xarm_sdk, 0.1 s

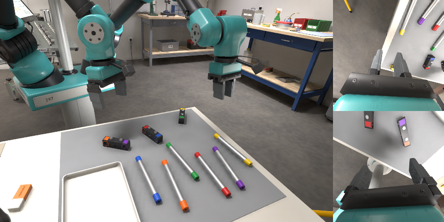R 574 -86 125, 11 4 -99, 36 -93 0, 94. L 787 202 133, 13 -2 -99, -16 -99 0, 31. Camera 1088 -352 398, -62 61 -49, 69 72 4
right.set_servo_cartesian([573.9, -85.8, 125.3, 179.8, -6.8, 21.1])
right.set_gripper_position(850)
left.set_servo_cartesian([787.4, 201.7, 133.1, 179.9, -7.5, -9.3])
left.set_gripper_position(277)

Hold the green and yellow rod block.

right.set_servo_cartesian([589.0, -36.2, 110.3, 180.3, -8.2, 25.1])
left.set_servo_cartesian([799.6, 205.8, 131.1, 180.0, -8.2, -9.8])
